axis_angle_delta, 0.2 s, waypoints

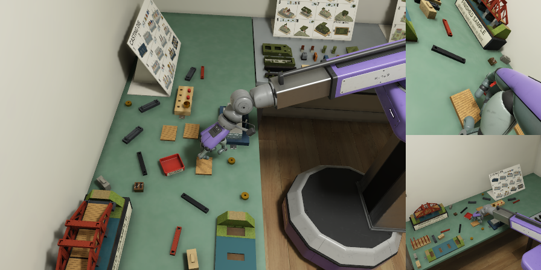R 734 206 59, -2 -1 -100, 84 54 -2, 18, tips 17 21 105, 17 71 106, 7 37 87, -8 31 78, -19 33 70. Base. Camera 746 916 975, 2 -66 -75, -100 -6 2

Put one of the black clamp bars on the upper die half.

position: 2.5 6.8 -0.7; rotation: 0.07 -0.05 1.00 10.5; gripper: 1.1; thumb: 0.0 0.4 -0.1; index: 0.0 -0.4 0.0; middle: 0.0 0.0 0.0; ring: 0.0 0.0 -0.1; little: 0.0 0.0 0.1
base: 0.0 0.0 0.0
